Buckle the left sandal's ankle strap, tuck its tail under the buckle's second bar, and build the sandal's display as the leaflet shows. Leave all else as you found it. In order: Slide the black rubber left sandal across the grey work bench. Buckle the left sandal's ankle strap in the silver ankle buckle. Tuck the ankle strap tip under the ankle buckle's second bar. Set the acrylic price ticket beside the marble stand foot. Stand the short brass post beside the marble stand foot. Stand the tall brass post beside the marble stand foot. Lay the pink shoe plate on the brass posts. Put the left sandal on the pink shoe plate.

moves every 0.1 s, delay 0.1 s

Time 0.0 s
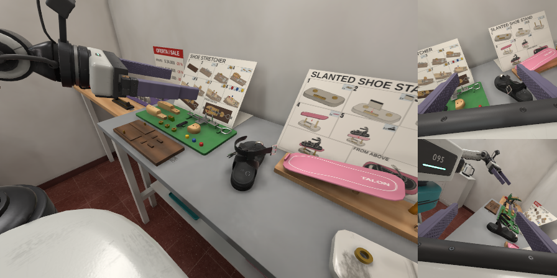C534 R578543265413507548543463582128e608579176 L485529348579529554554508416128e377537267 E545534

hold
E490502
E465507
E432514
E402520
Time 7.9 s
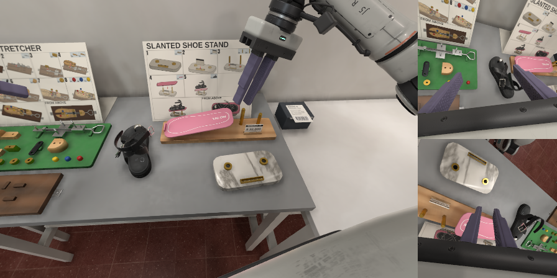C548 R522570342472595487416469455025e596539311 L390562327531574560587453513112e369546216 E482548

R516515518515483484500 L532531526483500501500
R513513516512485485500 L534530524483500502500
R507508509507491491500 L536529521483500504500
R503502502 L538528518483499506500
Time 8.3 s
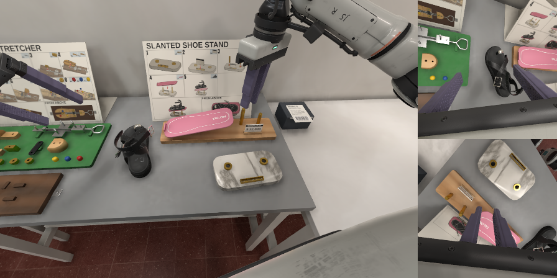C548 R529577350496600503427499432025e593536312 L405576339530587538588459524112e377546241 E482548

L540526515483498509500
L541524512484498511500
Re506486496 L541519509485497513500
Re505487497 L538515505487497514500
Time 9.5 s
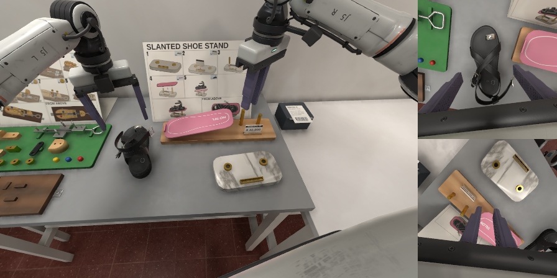C548 R529578350496600504427500432025e593534312 L435592346500600500591500541112e414538275 E482548

L499530499
L499533499
L500535500
L500535500
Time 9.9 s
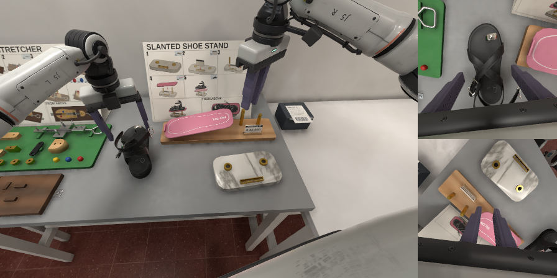C548 R529578350496600504427500432025e594534312 L435606346500600500592500540104e412545274 E482548

L500534500
L500531500
L500524500
L500517500
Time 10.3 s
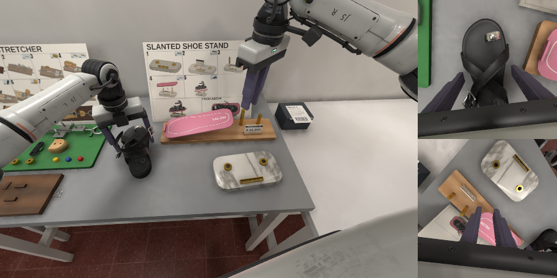C548 R529578350496600504427500432025e594534312 L435620346500600500592500540104e413552274 E482548

L500509500
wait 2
L500500500500500500460
L500500500500500500460
L501500500500500500460
hold
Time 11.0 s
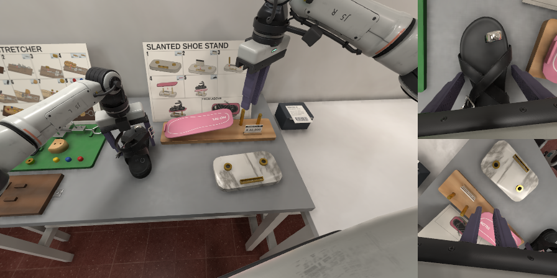C548 R529578350496600504427500432025e594534312 L434624346500600500592500540104e414554273 E482548

hold
L500500500500500500470
hold
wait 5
L500490500
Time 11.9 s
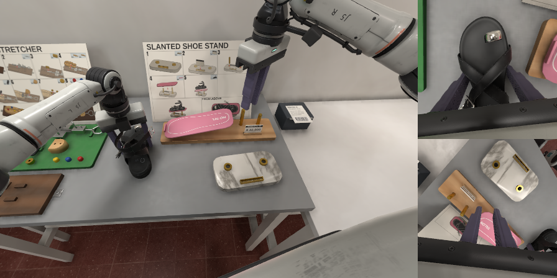C548 R529578350496600504427500432025e594534312 L435624346500600500592500540083e414554273 E482548

L500481500
L500474501
L500473500499501499500
L502476498499505499500
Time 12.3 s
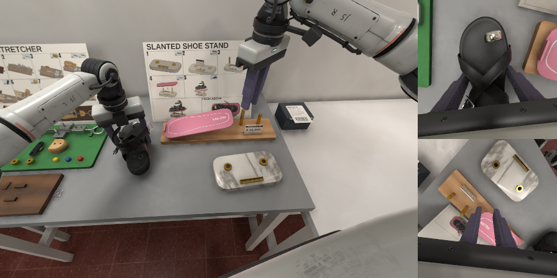C548 R529577350496600504427500432025e594534312 L435617346500600501592500540083e413551274 E482548

L506483496500510500500
L509490495500517501500
L512496493500523500500
L514499492500526500500
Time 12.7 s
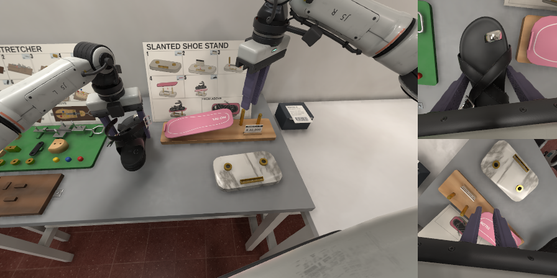C548 R529577350496600504427500432025e594534312 L437609345500600500597500525083e412547274 E482548

R500500500 L514500492499526500500
L514500492499525499500
L514499492500525499500
L514499491500526500500
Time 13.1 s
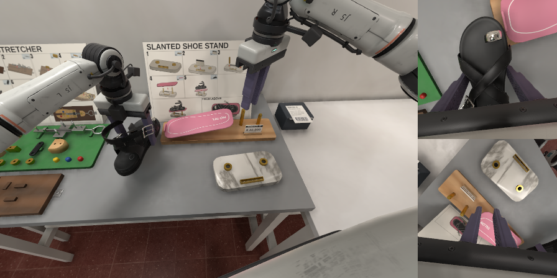C548 R529578350496600504427500432025e593534312 L443609341500600500599500485083e411547273 E482548

L514499491499526500500
L514499491499525500500
L513499491500525500500
L513499491500526500500
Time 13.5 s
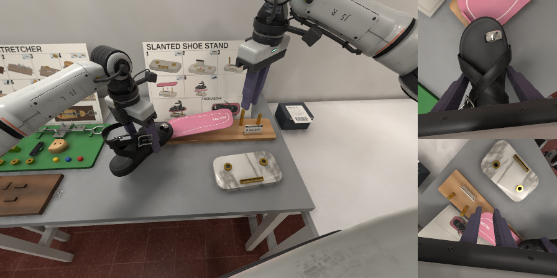C548 R529578350496600504427500432025e593534312 L449609337500600500585500447083e411548273 E482548

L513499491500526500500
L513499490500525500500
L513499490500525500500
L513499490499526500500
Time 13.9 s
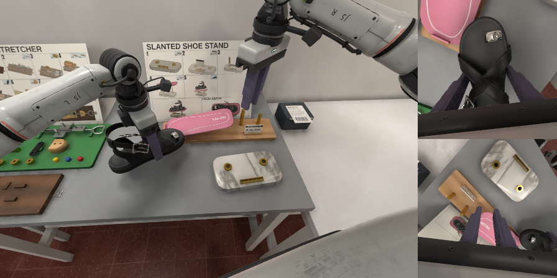C548 R529578350496600504427500432025e593534312 L455609333500600500557500418083e410548273 E482548

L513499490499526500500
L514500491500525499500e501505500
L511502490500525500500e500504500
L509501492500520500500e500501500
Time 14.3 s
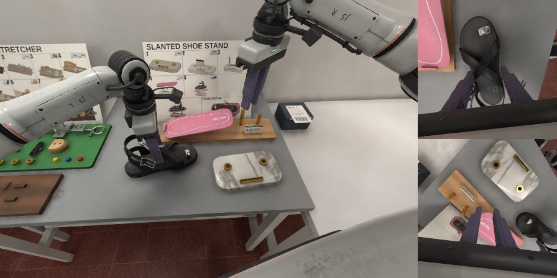C548 R529577350496600504427500432025e593533312 L461609329500600500520500402060e411548273 E482548

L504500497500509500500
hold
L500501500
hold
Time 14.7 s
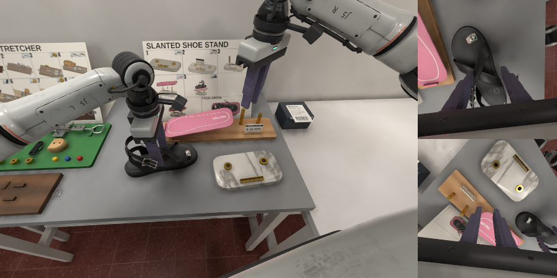C548 R529577350496600504427500432025e593533312 L463608327500600500502500400060e411547273 E482548

L500500501500498500516
L500500504500493500500
L501500507500489500532
L501500507500487500500
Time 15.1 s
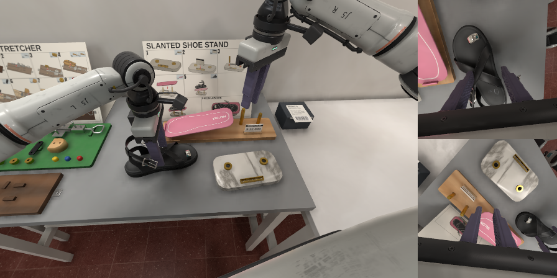C548 R529577350496600504427500432025e593533312 L463609328500600500507500400072e412547274 E482548

L500500507500487500512
L501500507500487500500
L501503507500489500500
L499513504500493500500
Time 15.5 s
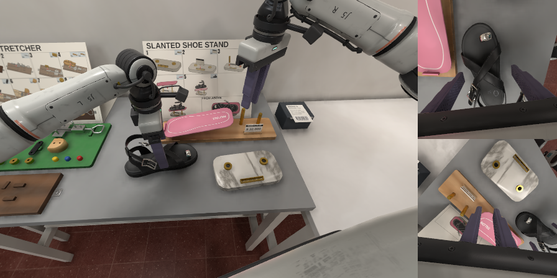C548 R529577350496600504427500432025e593533312 L464609331500600500527500404104e415547275 E482548

L498522501500496500500
L498525500
L498523500
L499520500
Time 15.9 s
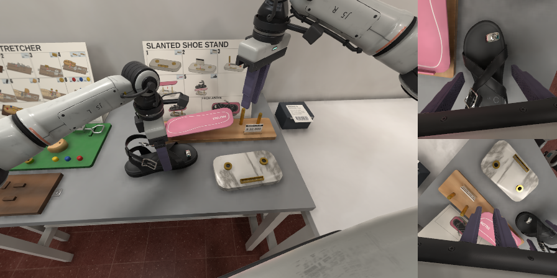C548 R529577350496600504427500432025e593533312 L463617332500600499534499406104e416551275 E482548

L500514500
hold
L500501500
L500500500501500500460
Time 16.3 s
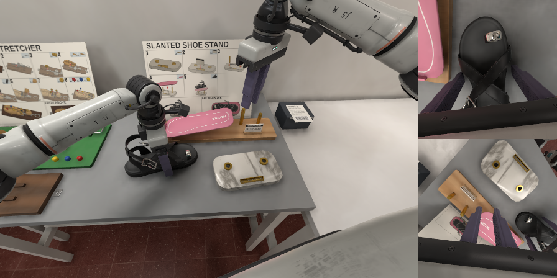C548 R529577350496600504427500432025e593533312 L463623332500600499534499406104e416554274 E482548

L500500500500500500460
L500500500500500500460
L500499500
L499499500500500500460
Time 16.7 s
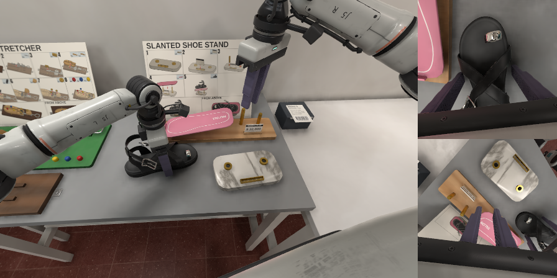C548 R529577350496600504427500432025e593533312 L463623332500600500534500406102e416554274 E482548

L499500500500500500490
L500500500500500500490
L500500500500500500490
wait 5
L501494499500503500500
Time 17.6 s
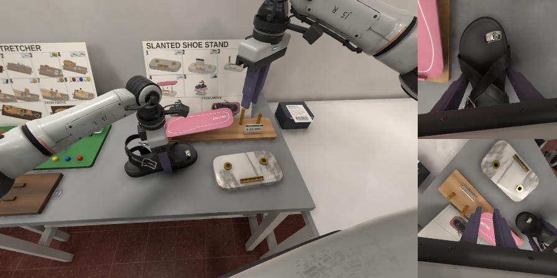C548 R529577350496600504427500432025e593533312 L463623332500600500534500406083e415554274 E482548

L503489497500507500500
L505490495500514500500
L507495492500520500500
L509499490500522500500
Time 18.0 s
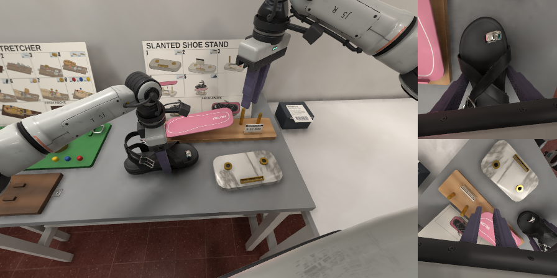C548 R529577350496600504427500432025e593533312 L464620331500600500522500402083e415552274 E482548

L509499490499523500500
L509499490499524500500
L509499490500524500500
L508499490500524500500
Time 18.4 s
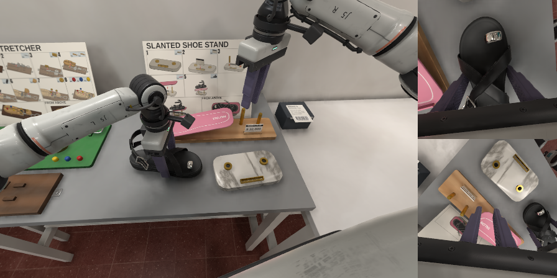C548 R529577350496600504427500432025e593533312 L468620326500600500486500401083e414552274 E482548

L508499490500524500500
L508499490500524500500
L508499490500523500500
L508499490500523500500
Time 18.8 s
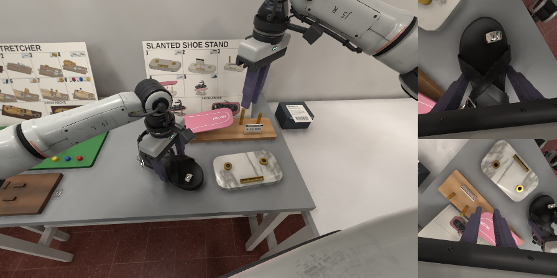C548 R529577350496600504427500432025e593533312 L472620322500600500450500413083e414551274 E482548

L507500490499524500500
L507500491499523500500
L507500491500520500500
L504504494500513500500
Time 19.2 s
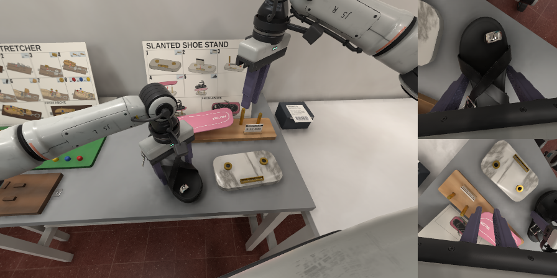C548 R529577350496600504427500432025e593533312 L475620317500600499423500437083e414551274 E482548

L501509497500507500523
L501508499
hold
hold
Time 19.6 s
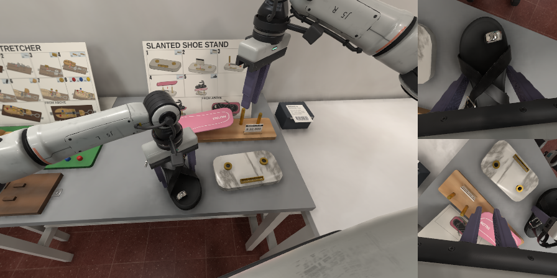C548 R529577350496600504427500432025e593533312 L476623316500600500414500448083e414552274 E482548

hold
hold
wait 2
L500489500
L500476500
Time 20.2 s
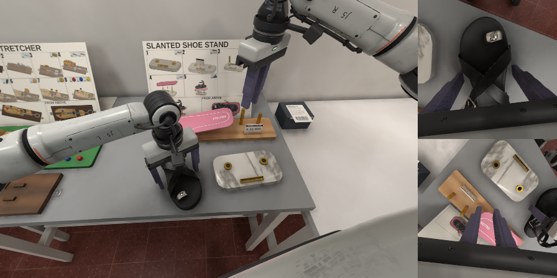C548 R529577350496600504427500432025e593533312 L476623316500600500415500448106e414552274 E482548

L500465500
L500458500
L500454500
L500453500500499500500
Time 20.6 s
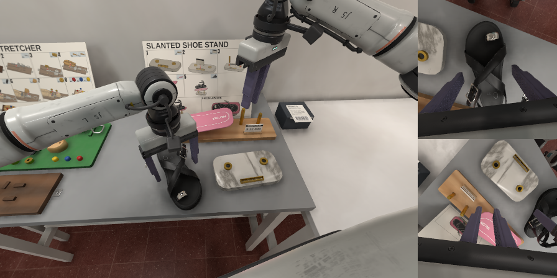C548 R529577350496600504427500432025e593533312 L476608316500600500415500448106e414545275 E482548

L497458500500495497500
R498500500 L494465500499489494500
R489501497 L490479500498482490500
R479503495e489497505 L487491501497476486500
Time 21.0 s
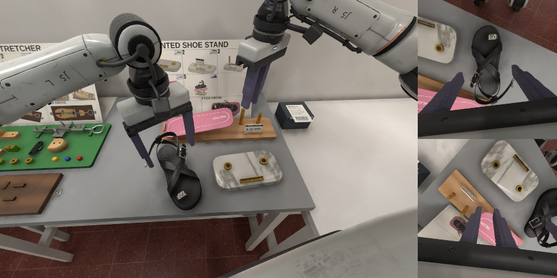C548 R529577350496600504427500432025e593533312 L475589316505600500420504441106e411536274 E482548

R467505492e480495508 L485496501496474484500e471518482
R458506489 L485496501494474484460
R452507487 L485496501492474485460
R449508487 L485495501491474485460
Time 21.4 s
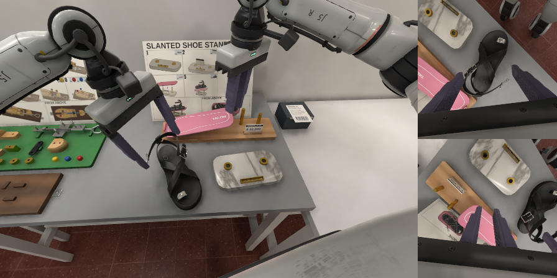C548 R515579346497600504427500432025e584532316 L469586316527596500450514414106e399542266 E482548

R448508487 L485496501490475485460
R449507487 L485497501489476485472
R451507487 L486497501487477485500
R455507488 L486497501486478484500
